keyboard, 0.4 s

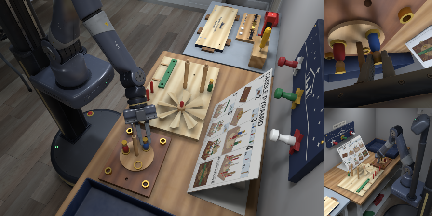R -61 685 419, 18 70 -69, 97 0 25, 17. Base. Camera 774, 0 77 64, 100 0 0

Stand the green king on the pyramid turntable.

> d1 z12
